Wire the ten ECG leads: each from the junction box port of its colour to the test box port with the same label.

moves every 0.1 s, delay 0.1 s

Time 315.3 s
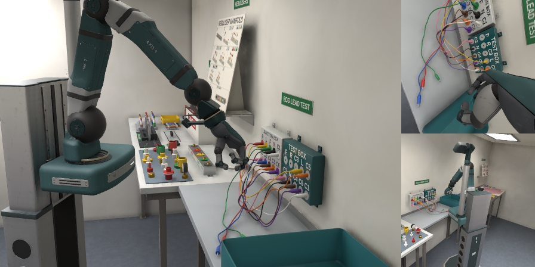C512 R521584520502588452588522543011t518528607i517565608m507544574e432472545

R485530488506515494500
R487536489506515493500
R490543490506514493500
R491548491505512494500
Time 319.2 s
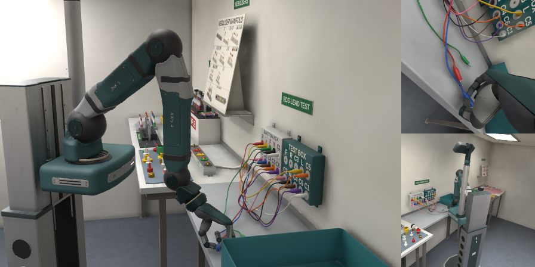C512 R513636513502594466599501510000t518535605i519557607m507544568e474497528

R500456503496491506500t500507497i501492497m500500497
R499451504495489508500t500508497m500500497
R499450505494487509500t501510495i502490495m500500497
R500452505493485509500t501512494i502489494
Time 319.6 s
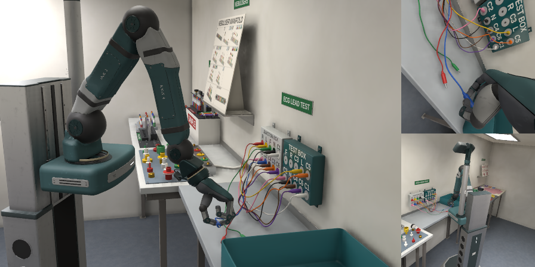C512 R513619514499591460597511523000t518535606i519556607m507544565e460485534

R501454506493485509500t502514493i503487492m500501498
R501456507494485509500t502516491i503486491
R502458507494485509500t502517490i503484489
R504463508495485508500
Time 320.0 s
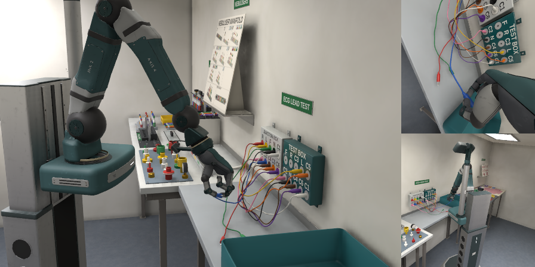C512 R513597517499586450586527544000t518536606i519556608m507545563e437474543

R507467509495484508500i503484489
R509471510495484508500
R511474511495484507500
R513479512496484507500t502515491i503485490
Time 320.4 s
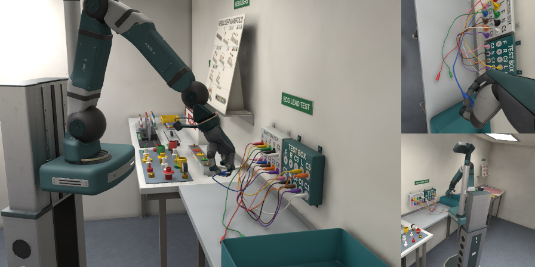C512 R516584521503582443570539560000t518536606i519556608m507545563e431472545

R515483514496483507500t501513493i502487492
R518487515496483506500t501510495i502489494m500500499
R519490515496483506500t501509496i502491495
R521493516496483506500t501508496i501492495
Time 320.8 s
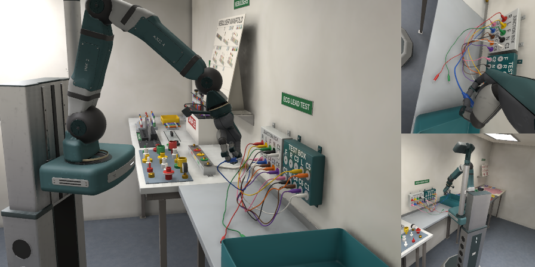C512 R524578527510579439548549572000t518536606i519556608m507545562e434473546

R522495517496483506500t501510495i501490493
R524497518497484505500t502511494i502488492m500500501
R525498518497483505500t502513493i503487492
R526500519497483505500t502515491i503485490
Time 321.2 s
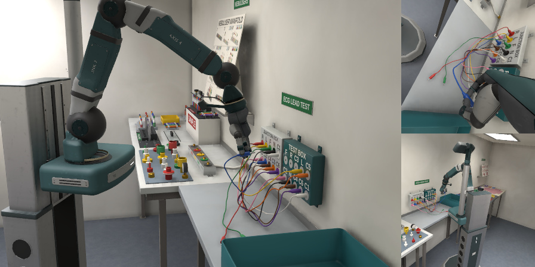C512 R534576534519577439525557579000t518535606i519556608m507545563e443476547

R527502519497483505500t502517490i504484489
R527504520497483505500
R528506520497483505500
R530511521497483505500
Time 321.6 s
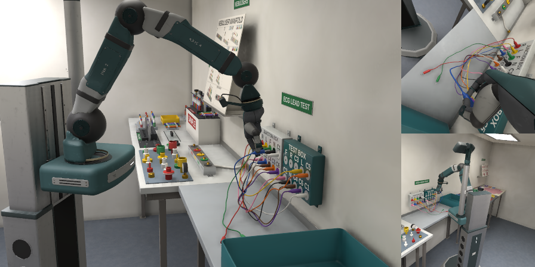C512 R546577543528576441500561579000t518535606i519556608m507545563e455481549

R531516522497483505500
R529524521498486504500
R525530518499489502500
R518529513499493501500
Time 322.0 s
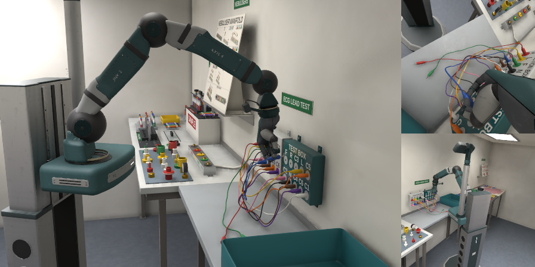C512 R557585551534576445481563575000t518535606i519556608m507545563e466488552

R511522509
R505512505500499499500
Rt501515492i503485490
R499500500t501511495i503489493m500500499
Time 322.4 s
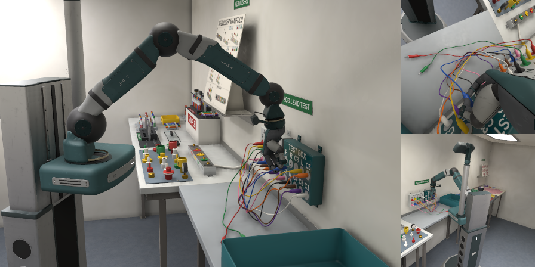C512 R562593554536576446477563574000t518535606i519556608m507545563e474495554

Rt500506497i501493495
hold
hold
R503501500
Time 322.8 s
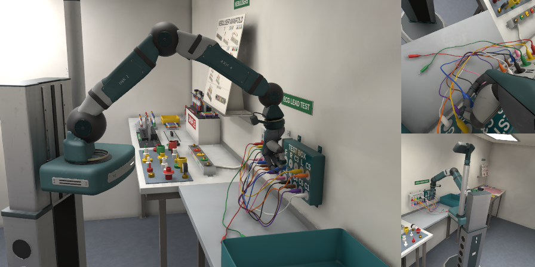C512 R562593554537576446477563574001t518535606i519556607m507545562e474494554

R508502500
R509502500
R507501501
R505500501
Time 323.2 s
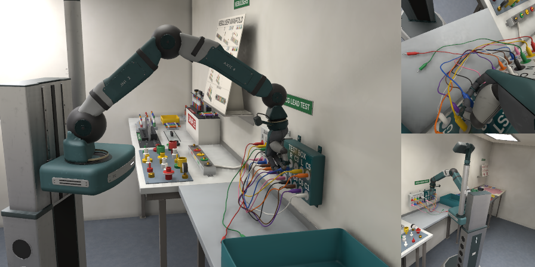C512 R564594554536576446477563574001t518535606i519556607m507545562e476496555

R505499501
R505499501500499501500
R505499501499497502500
hold
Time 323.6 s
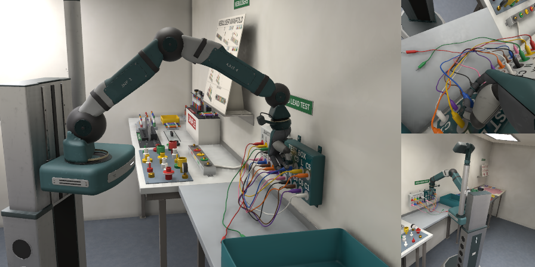C512 R567594555536576447475563573001t518535606i519556607m507545562e478499555

R501499500500499501500
Rt501508497i502492495m500500501
Rt501507497
hold
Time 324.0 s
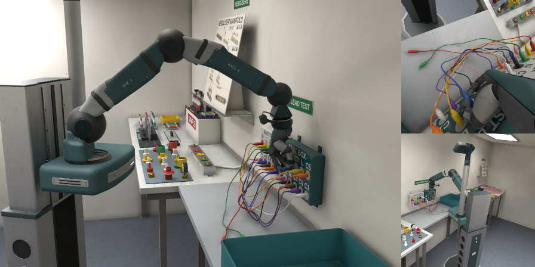C512 R567593555536576447474563573001t519535606i519556607m507545563e478499555

hold
R501499500500499501500
R502498501500498501500
R503498501500498501500t500508497
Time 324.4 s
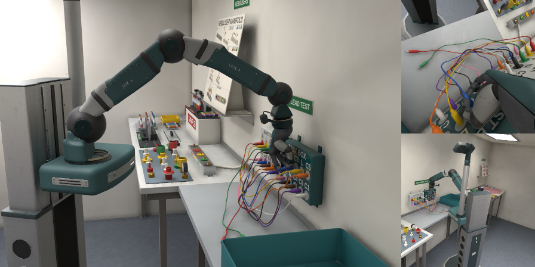C512 R567593555536577447473563573001t519535606i520556607m507545563e478499555

R503499501t500510496i501490494
R504499501t500512494i501488493
R504499501500500500500t501513493i502487492
Rt501515492i503485490
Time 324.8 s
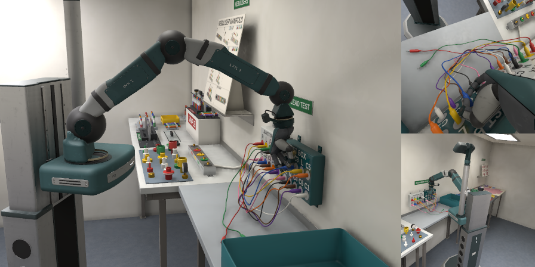C512 R568592555536577447471563572000t519535606i521556607m507545563e479500555

Rt501517491i502484489
hold
Rt502517490
hold
hold
